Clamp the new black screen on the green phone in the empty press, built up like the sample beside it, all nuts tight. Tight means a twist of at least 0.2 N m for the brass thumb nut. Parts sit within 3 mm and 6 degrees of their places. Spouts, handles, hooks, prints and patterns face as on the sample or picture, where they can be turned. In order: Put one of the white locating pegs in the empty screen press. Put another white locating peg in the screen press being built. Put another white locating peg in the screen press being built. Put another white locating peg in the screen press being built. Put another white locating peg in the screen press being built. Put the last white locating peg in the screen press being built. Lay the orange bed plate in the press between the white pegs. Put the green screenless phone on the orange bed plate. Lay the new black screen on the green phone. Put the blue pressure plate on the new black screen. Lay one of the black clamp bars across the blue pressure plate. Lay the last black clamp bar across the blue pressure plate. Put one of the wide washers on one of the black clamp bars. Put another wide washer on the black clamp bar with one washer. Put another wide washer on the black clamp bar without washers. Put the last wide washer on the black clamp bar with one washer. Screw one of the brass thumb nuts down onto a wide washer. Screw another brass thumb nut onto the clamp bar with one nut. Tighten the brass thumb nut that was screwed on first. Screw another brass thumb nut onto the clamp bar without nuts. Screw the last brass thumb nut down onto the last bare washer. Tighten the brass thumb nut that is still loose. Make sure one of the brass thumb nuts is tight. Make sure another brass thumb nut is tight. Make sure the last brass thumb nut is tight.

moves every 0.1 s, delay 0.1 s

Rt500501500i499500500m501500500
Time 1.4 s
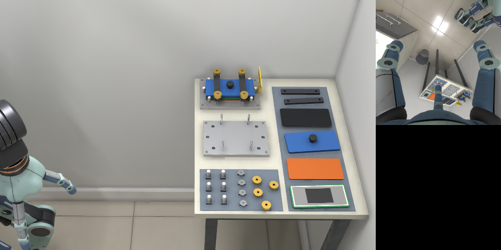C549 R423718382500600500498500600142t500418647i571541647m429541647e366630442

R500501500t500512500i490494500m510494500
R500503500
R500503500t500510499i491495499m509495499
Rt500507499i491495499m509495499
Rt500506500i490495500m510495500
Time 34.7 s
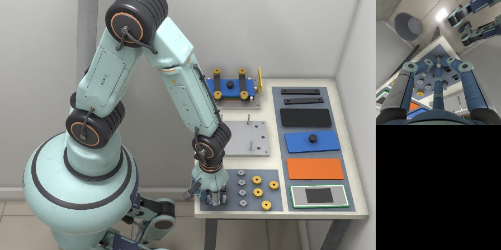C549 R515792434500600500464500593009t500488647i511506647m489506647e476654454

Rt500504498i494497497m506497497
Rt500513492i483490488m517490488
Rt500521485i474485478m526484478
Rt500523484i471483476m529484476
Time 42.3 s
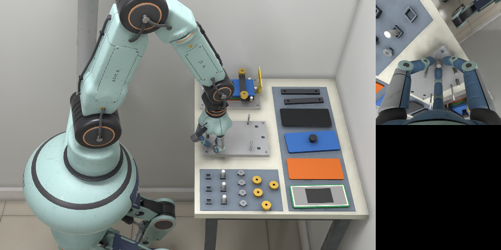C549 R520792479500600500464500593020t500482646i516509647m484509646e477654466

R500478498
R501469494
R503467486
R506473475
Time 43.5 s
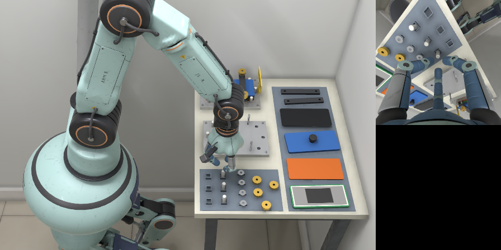C549 R526783455500600501464499593020t500482646i516509647m484509646e472652460

hold
R500500500
hold
hold
hold
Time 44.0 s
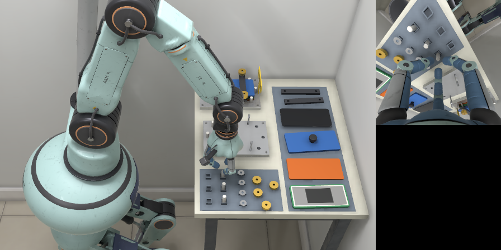C549 R526786455500600500464500593020t500482646i516509647m484509646e474653460

R500508500
R501515499
R501516499
R500512500
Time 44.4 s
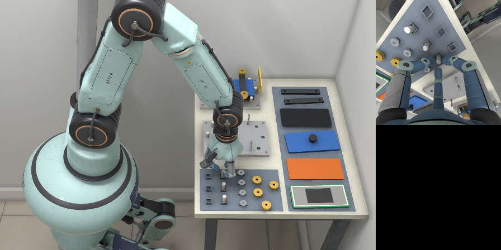C549 R526790455500600500464500593020t500482646i516509647m484509646e477654460

R500506500
R500502500
hold
hold
Rt500504500i496497500m504498500
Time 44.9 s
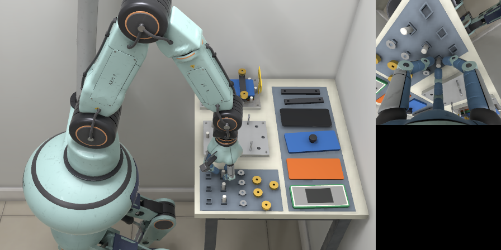C549 R526792455500600500464500593020t500482646i516509647m484509646e480655460

hold
Ri496497500m504498500
Rt500504501i495497500m504498500
Rm504498500
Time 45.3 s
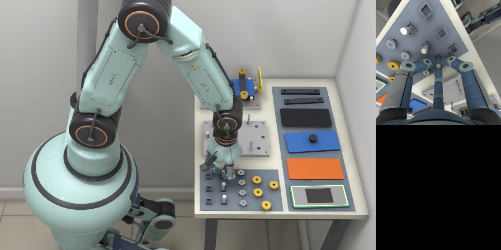C549 R526792455500600500464500593011t500486646i512506647m488507646e480655460

Rt500504500i495497500m504497500
Rt500504498i494497497m505497498
Rt500513492i483491488m516491489
Rt500521487i474485479m525485480
Rt500523485i472484476m528484476
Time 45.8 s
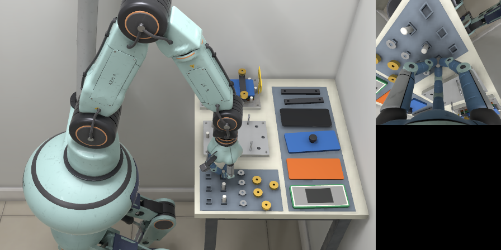C549 R526792455500600500464500593005t500489646i508505647m491506647e480655460

Rm527484477
Ri473485478
hold
hold
R501491501
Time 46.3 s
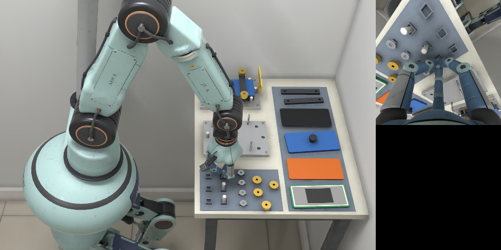C549 R526792455500600500464500593003t500490646i508504646m492506646e480655460

R502483503500499500500
R508481514500497500500
R515484526500494500500
R522489537500490500500
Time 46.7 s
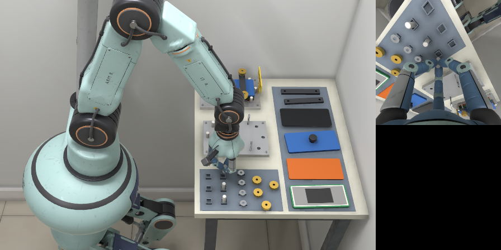C549 R528787457501600500462500593003t500490646i508504646m492506646e476654460

R526493544500487500500
R528497546500484500500
R529499547501482500500
R528501547501482500500
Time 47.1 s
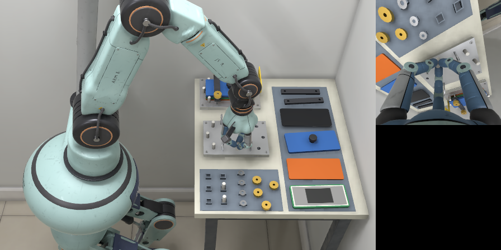C549 R537783473500600499448501586003t500490646i508504646m492506646e481656465

R527502545501483500500m526482477
R525504542501486500500
R521506534501490500500
R513509522500493499500
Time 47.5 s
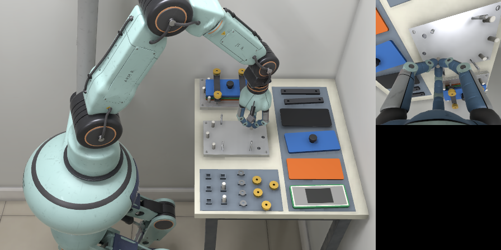C549 R550784495500600499427500568003t500490646i508504646m491506646e491662472

R506511510
R502507503501499500500
hold
R500500500
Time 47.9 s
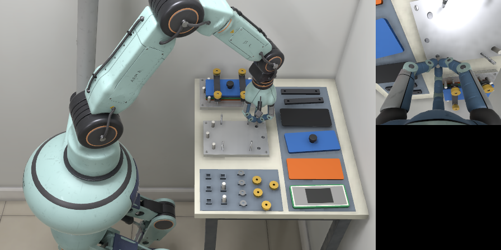C549 R554788501500600500422500563003t500490646i508504646m491505646e495665476

hold
hold
hold
R500503500
R500506500
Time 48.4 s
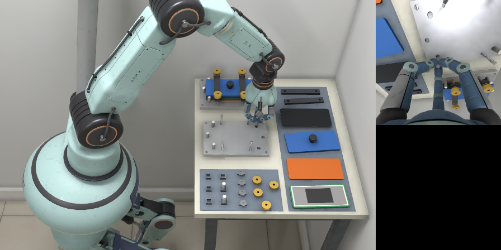C549 R554788501500600500422500563003t500490646i508504646m491505646e495665476

R500506500
R500505500
R500504500
R500504500
